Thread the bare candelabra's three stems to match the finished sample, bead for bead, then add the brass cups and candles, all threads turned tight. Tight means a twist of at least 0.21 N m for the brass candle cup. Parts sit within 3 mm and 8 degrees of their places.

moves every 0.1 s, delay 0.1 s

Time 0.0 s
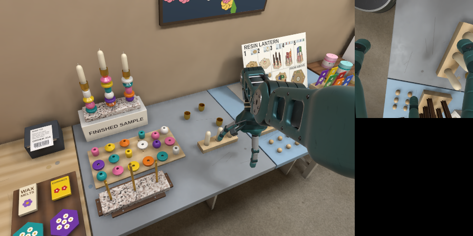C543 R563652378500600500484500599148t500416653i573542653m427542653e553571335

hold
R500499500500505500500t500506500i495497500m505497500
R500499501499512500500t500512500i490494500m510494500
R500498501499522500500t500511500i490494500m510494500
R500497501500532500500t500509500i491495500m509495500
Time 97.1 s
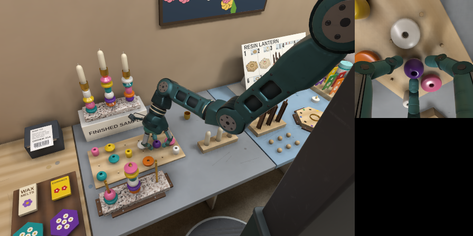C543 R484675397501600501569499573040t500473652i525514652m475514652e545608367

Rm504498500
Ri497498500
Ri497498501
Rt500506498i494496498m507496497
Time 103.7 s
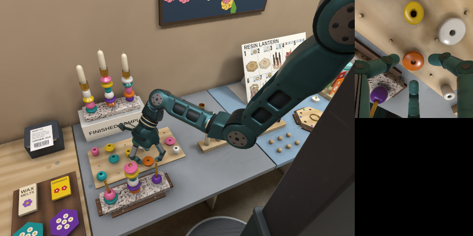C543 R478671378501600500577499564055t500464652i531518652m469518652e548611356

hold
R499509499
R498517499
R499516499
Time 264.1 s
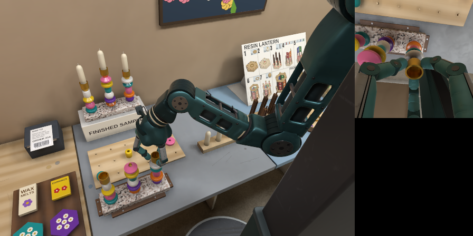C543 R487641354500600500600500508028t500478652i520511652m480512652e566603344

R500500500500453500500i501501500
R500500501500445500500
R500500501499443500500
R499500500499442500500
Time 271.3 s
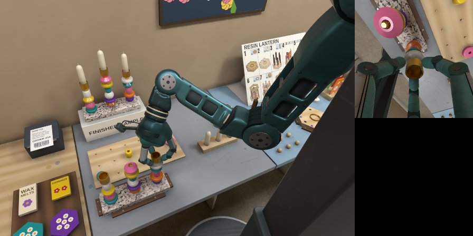C543 R487641354500600501553499585031t500477653i520512652m479512652e557602348

R500500500500504500500t500505500
R500500500500507500500t500505500i497498501m499500500
R500500500500513500500t500502499i499500500m501499499
R500500500500531500500t500506497i494497497m507496497
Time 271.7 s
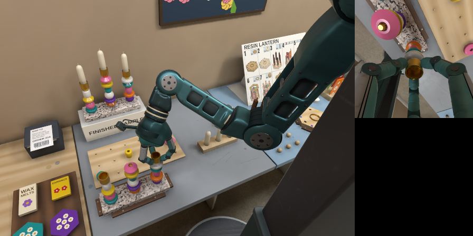C543 R487641354501600501566499575028t500479653i519511653m480512652e558602348

R501500501500550499500t500509495i489494494m513492494
R501500500500559500500t500510496i488493494m514492494
R501500500501557501500t500511495i487493493m514492493
R500499500501537501500t500512495i486492493m515492493
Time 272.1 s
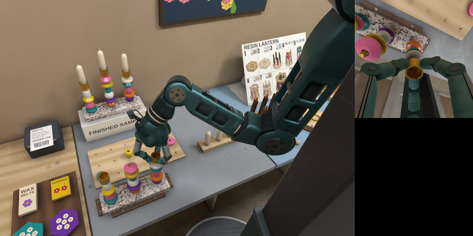C543 R487641354501600500599499513025t500480652i518510652m482511652e566603344

hold
hold
hold
hold
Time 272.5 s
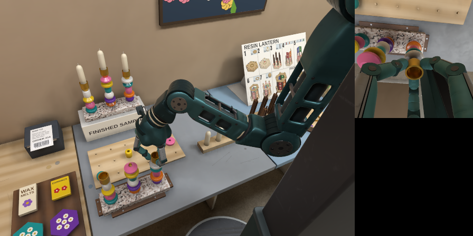C543 R487641354501600500600499501024t500480652i518510652m482511652e566603344

hold
R501499500
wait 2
R501498500500499500500t500506498i493496497m508496497
R501498500500497500500t500499500i499500500m501500500
R500499499500494500500i501500500m499500500
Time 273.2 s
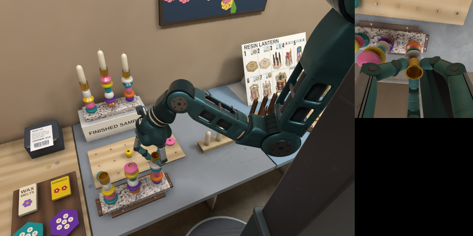C543 R487641354501600500600499503026t500479653i518511652m481511652e567603344

R500499499500487500500t500499500i501501500m499501500
R501500500500469500500t500498499i502501499m498501499
R501500500500450500500
R500500500500441500500m499500500
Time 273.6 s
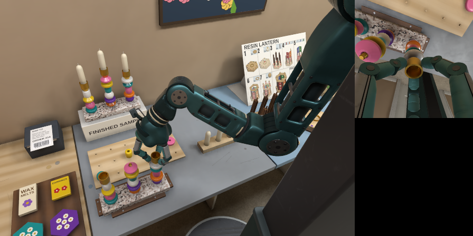C543 R488641354501600501590499544031t500476652i520512652m479512652e564603345

R499500501499443500500i499500500
R499500501499463500500
R499499500t500499500i500500501
R500499500500498500500t500499501
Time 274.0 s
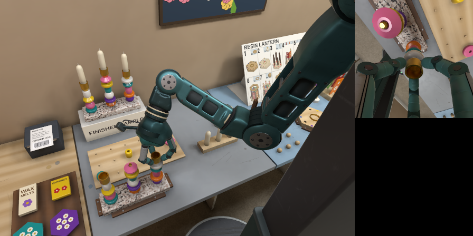C543 R487640354500600501553499585031t500476652i520512652m479512652e557602348

hold
hold
Rm499500500
hold
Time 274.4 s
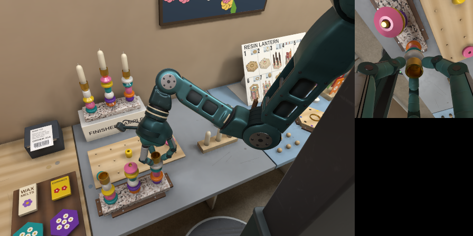C543 R488640354500600501553499585032t500475653i521512653m479512652e557602348

R500501500
R500502500
hold
hold
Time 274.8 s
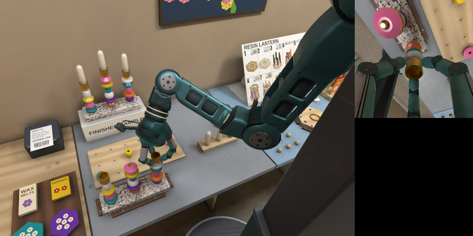C543 R487641354500600501553499585032t500475653i521512653m479512652e557602348

hold
R500500501500501500500t500506500i496497500m504498500
R500500500500503500500
R500499500500507500500t500506500i495497500m504498500
R500499500500514500500t500502499i499499499m501499499
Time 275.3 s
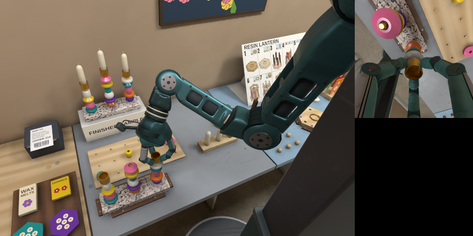C543 R487641354500600501558499582027t500479653i519511653m480511653e557602348

R500500500500532499500t500506497i493496496m507496497
R500500500500550499500t500511495i487493493m513493494
R501500500501559500500t500514494i484491492m516491492
R501500500501557501500t500513494
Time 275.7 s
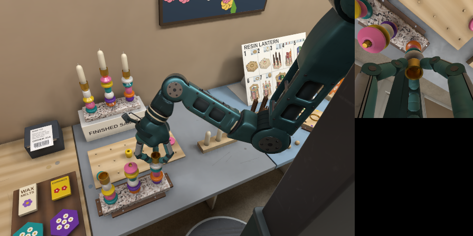C543 R487641354502600500595498533025t500480653i518510652m481511652e564603345

R500499500500536502500
R500499500500514501500
hold
hold
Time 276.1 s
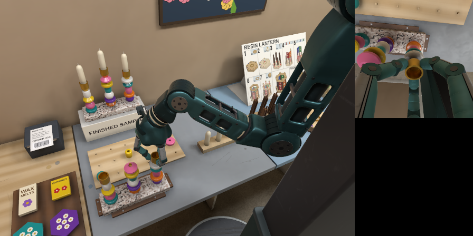C543 R487641354501600500600499502024t500480652i517510652m481511652e566603344

hold
hold
R500499499
hold
R501498499
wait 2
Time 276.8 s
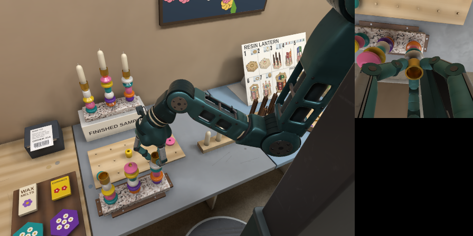C543 R487641354501600500600499502024t500480652i518510652m482511652e567603344

R500499500500500500500t500509496i488494494m511494494
R500499500500498500500t500503499i496498499m504498499
R500498500500494500500t500499500i501500500m499500500
R500499500500487500500t500499500i501501500
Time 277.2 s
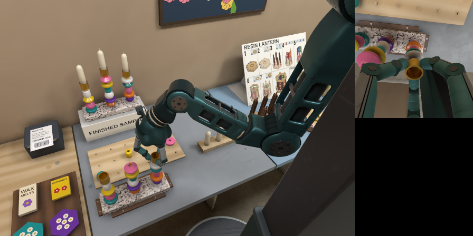C543 R487641354501600500600499506027t500479653i519511653m481511653e566603344

R501500500500469500500t500498500i501501500m499501500
R501500500500451500500t500498499i502501499m498501499
R500500500500441500500
R499500500500443500500t500499500m499500500
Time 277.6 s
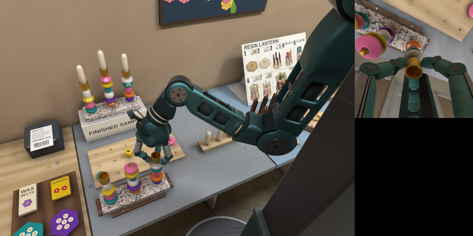C543 R488641354501600501578499563031t500476652i520512652m479512652e561603346

R499499500499463500500
Rt500499500
hold
hold
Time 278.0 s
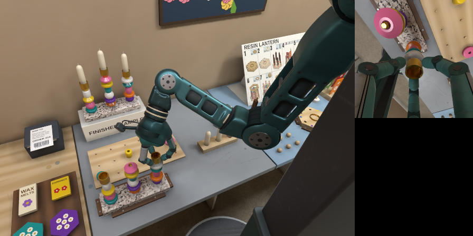C543 R487640354500600501553499585032t500476652i521512652m479512652e557602348

hold
R500501501500500500500
hold
hold
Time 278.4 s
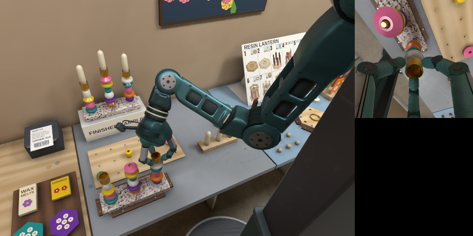C543 R488641354501600500553499585032t500475652i521512652m479512652e556602348

hold
R500500500500502500500t500502500i499499500m502499500
R500500500500504500500t500504500i497498500m504498500
R501500500500507500500t500504500
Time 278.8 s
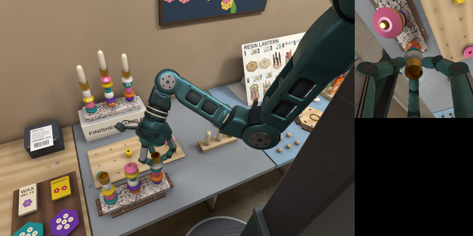C543 R487641354501600500556499583030t500477652i520512652m480512653e557602348

R500500500500513500500t500504501i497498501m500500499
R500501500501531500500t500499500i497498501m499500500
R500501500501550500500t500504498i496498498m506496497
R501500500500559500500t500509496i491495495m513492495
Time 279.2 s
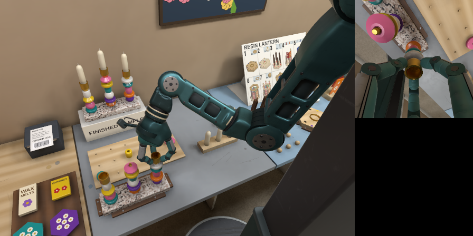C543 R487641354502600501585498552028t500478653i518510653m480512652e562603346

R500499500500557501500t500513494i486492491m517490492
R499499500500536502500m515491493
R499499500500514501500t500512495i489493494m512493494
R499499500t500512495i487492493m514492493
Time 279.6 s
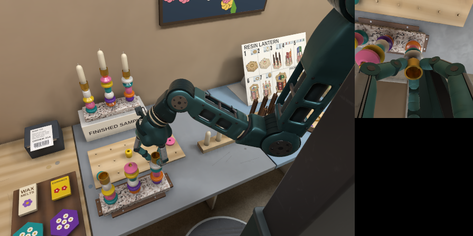C543 R488641354501600499600499501024t500479652i517510651m482510652e567603344

Ri487492493
Rt500509496i490494495m511493495
R499499500501499501500t500503499i497498499m504498499
R499499500501497500500t500499500i501500500m499500500
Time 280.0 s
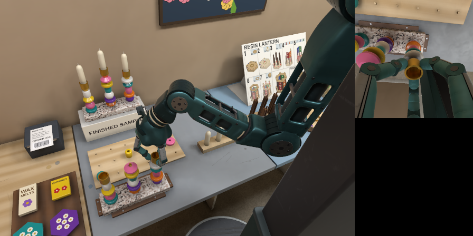C543 R488641354501600500600499502025t500479652i518510652m482511652e567603344

R500499500500494500500t500498500
R500500500500488500500t500498500i501501500m499501500
R500500500500472500500
R500500500500456499500t500499500m500500499
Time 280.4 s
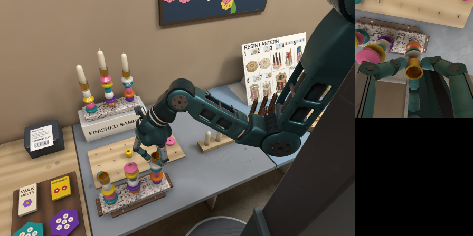C543 R488641354501600501599499516029t500477652i520511652m480512653e566603345

R500500500500447500500i500500499
R500500500499446500500
R499500501499446500500
R499500501500449500500
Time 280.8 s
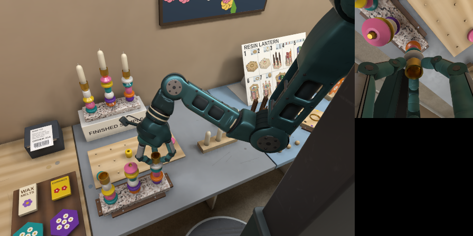C543 R488641354500600501553499585030t500476652i520511651m480512652e557602348

R500499500500467500500
hold
R500500500
hold
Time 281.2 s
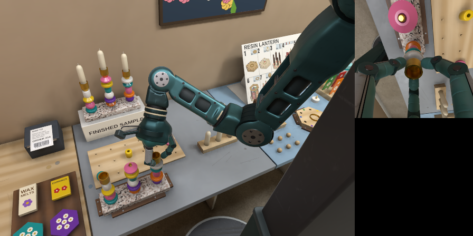C543 R487641354500600501527499596030t500476652i520511651m480512652e552601350

Rt500502500i500500501m501499500
Rt500504500i498499501m503498500
Rt500504500
Rt500499500i497498500m499500500
Ri496498500
Rt500510496i489494495m511493495
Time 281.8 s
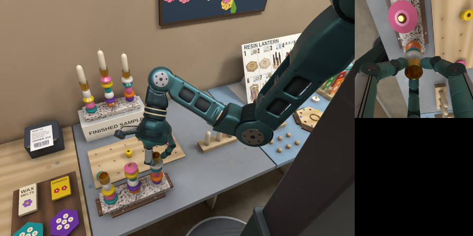C543 R487641354500600501527499596028t500477652i518510653m479512652e552601350

Rt500518492i480489488m521488489
hold
R501500500500501500500t500518492i479488487m522487488
R501500500500511500500
R501500500500524500500
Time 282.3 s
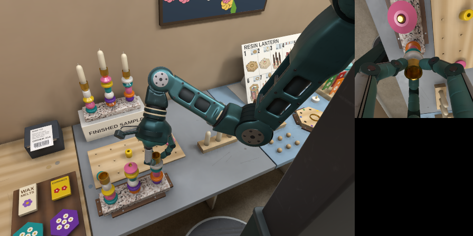C543 R487641354500600501529499596024t500480652i516509652m481511652e553601350

R501500500500537500500t500519490i478488486m523487486
R501500500500545500500t500521489i476486484m526485484
R501500500500549500500t500524487i473484481m529484481
R500500500500550500500t500525487i471484480m530483480
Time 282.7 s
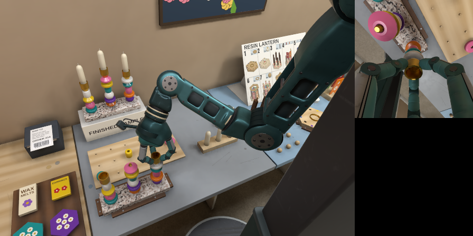C543 R487641354501600500574499567023t500480652i516509652m482510652e561603346

R500500500500551500500
R500499499500548501500
R500499499501531501500
R500499499501513501500
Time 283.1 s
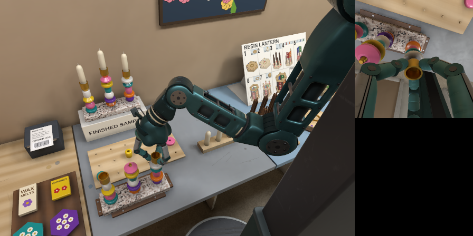C543 R487641354501600499600499506023t500481652i516509652m482511652e566603344

hold
hold
R500500499500500500500t500518491i478488486m524487486
R500500499500499500500t500506497i492495496m509495496
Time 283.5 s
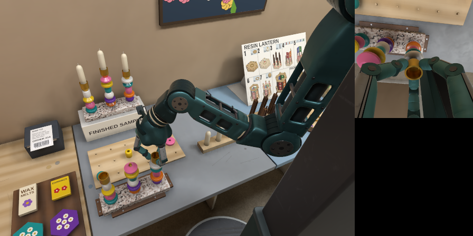C543 R488641354501600500600499502023t500481652i516509652m481511652e567603344

R500500499500498500500t500499500i500500501m499500500
R500500499500498500500t500499500i501500500
R500500499500495500500t500498500i501500500m498501500
R500500500500490500500t500498500i501501499m498501500
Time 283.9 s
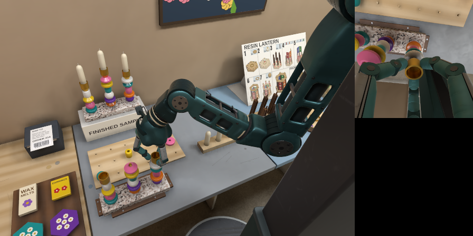C543 R487641354500600500600500508028t500478652i519511653m480512652e567603344

R500500500500477499500t500495500i504502499m496503500
R500500500500463499500i505503499
R500500500500456500500t500496500i505503500
R499500501500455500500
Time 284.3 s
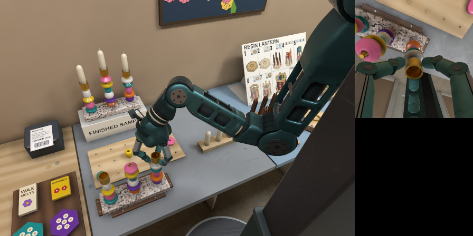C543 R488641354501600501586499551038t500473652i523513652m476514652e563603346

R499500501500455500500i501501501
R499500500499458500500
R500500500499474500500
R500500501500490500500
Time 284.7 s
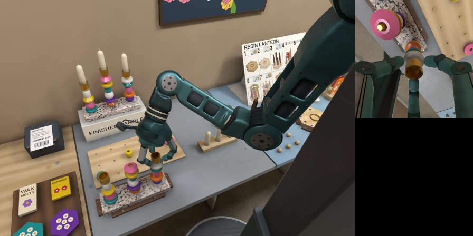C543 R487641354500600501546499589040t500472652i525514653m476514652e555601349

hold
hold
Rt500502500i497499500m502499500
Rt500504500i496497500m504498500
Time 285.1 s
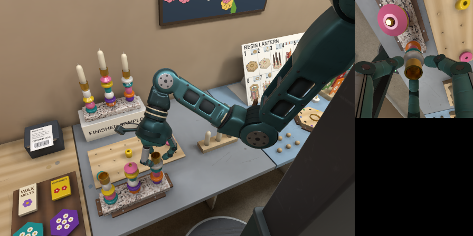C543 R488641354500600501544499590039t500472652i525514653m476514652e555601349

hold
Rt500504500i495497500m504498500
Rt500504500i495497500m504498500
Rt500504500m504498500
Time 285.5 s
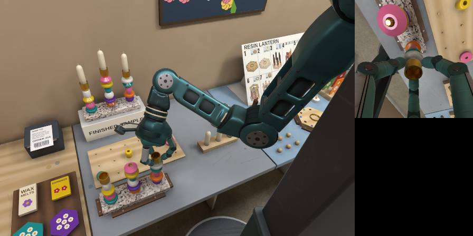C543 R487641354500600501545499590030t500477652i520511653m479512652e555601349

Rt500499500i495497500m499500500
Rt500505498i493496497m506496497
R500500500t500515493i481489489m518489490
Rt500519491i478487485m523486486
R500500499500502500500m522487487
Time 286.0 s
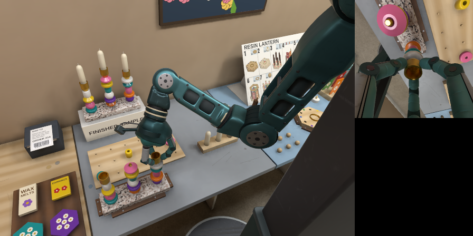C543 R487641354500600501545499589024t500479652i516509652m481511652e555601349

R501499499500512500500i479488487
R501499499500524500500
R501499499500541500500t500519491i476486485m525485485
R501499499500555500500t500522489i474485482m527484482
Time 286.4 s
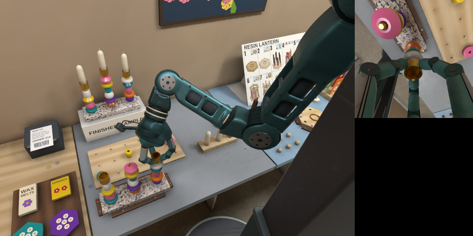C543 R487641355501600501571498570024t500480652i516509652m481511652e560602347

R501500499500561500500t500524487i471484479m530482479
R500500499500559501500m529483480
R499499499500538502500m529483480
R499499498500516502500
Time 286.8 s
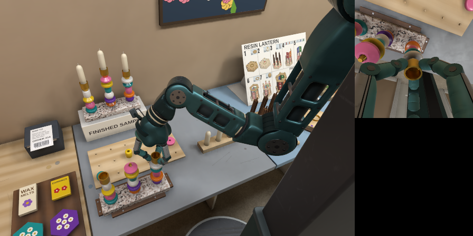C543 R488641354502600500600498507023t500480652i516509652m482510651e566603344

hold
hold
R499499499500501500500t500518491i477487486m523486486
Rt500506497i492495496m508495496
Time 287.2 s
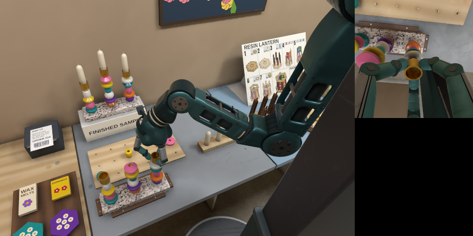C543 R488641354501600500600499502023t500480652i516509652m482511652e567603344

Rt500499500i501500500m499500500
Rt500499500
Rt500498500i501501500m499501500
R500500499t500498500i501501500m499501500
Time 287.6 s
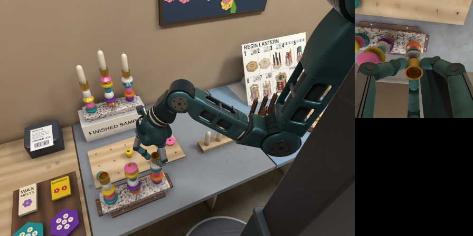C543 R487641354501600500600499501029t500478652i519511653m479512652e567603344

Rt500494500i505503499m496503500
Ri507504499m495503500
Rm496502500
Rt500498500i504502500
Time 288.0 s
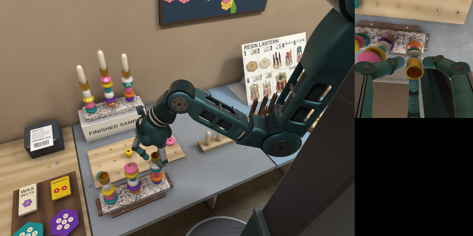C543 R487641354501600500600499501040t500472652i524514652m475514652e567603344

Ri501501501
Rt500499501
R500499500
hold
R500497500
R500490500500497500500
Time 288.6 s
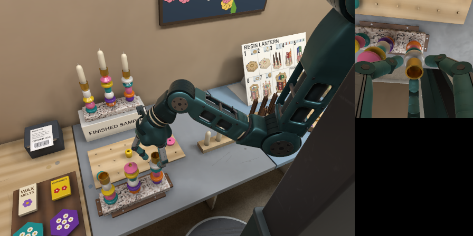C543 R487641354501600500600499501042t500471653i526515653m475515652e567603344

R502483502500495500500
R510482513500497500500
R519487525500501500500
R526498534500501499500
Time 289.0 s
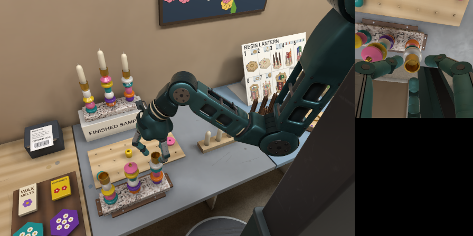C543 R490634357500600500600500505042t500471653i526515653m475515652e567603344

R530508539500499499500
R532513541500497500500
R532515540501496500500
R531515540501496500500
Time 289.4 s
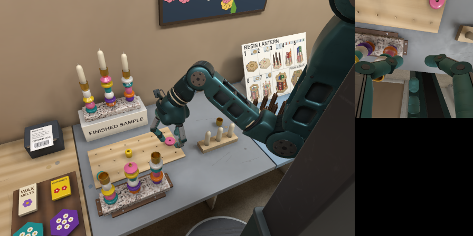C543 R505638375500600500600500508042t500471653i526515653m475515652e574603342

R531515540500496499500
R531515541500496499500
R531515541501496499500
R531515541501497500500
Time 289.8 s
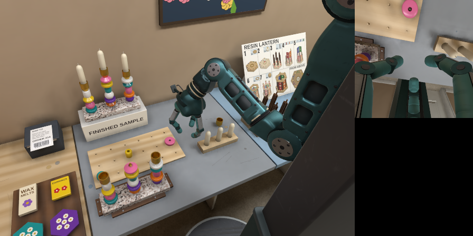C543 R517644390500600499599500513042t500471653i526515653m475515652e573603342

R531514541501497500500
R532514541501496499500
R531515541501496499500
R531516541500496499500
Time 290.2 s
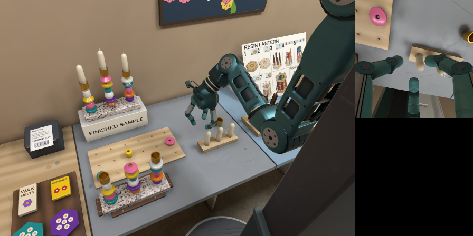C543 R531650406500600500598500518042t500471653i526515653m475515652e570603350

R530518540500496499500
R530521539501497499500
R529524536501497499500
R525524532501497499500
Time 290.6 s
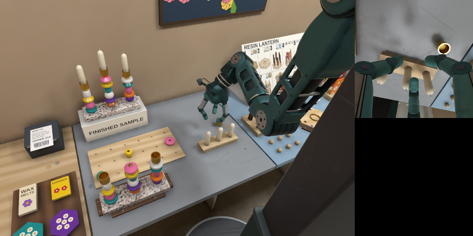C543 R546660424500600500597500523042t500471653i526515653m475515652e570601363

R520523526500498500500
R514518519500498500500
R509512512
R505506506
